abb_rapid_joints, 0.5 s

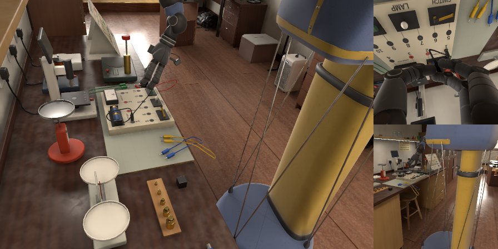R joints 74 56 -111 126 -35 -45 51, 631 -208 919, 47 19 -86, 2 97 22, 0, tips 0 -10 159, 15 14 162, -15 1 157. Torso joints 892. Base. Camera 733 730 1431, -24 -77 -59, -97 23 9
MoveAbsJ [74.1,56.5,-110.8,126.0,-35.4,-44.9,51.4], vmax, fine, tool0;
g_MoveTo 0.0;
Set_thumb [0.0,-10.2,158.6];
Set_index [15.2,13.8,161.6];
Set_middle [-15.2,1.1,156.8];
Set_torso [891.9];
Set_base [0.0,0.0,0.0];

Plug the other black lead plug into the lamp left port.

MoveAbsJ [73.8,49.1,-110.3,126.6,-62.8,-57.2,103.4], vmax, fine, tool0;
Set_thumb [0.0,4.1,148.7];
Set_index [15.2,-4.6,151.8];
Set_middle [-15.2,-3.7,153.3];
Set_base [0.0,-0.1,0.0];
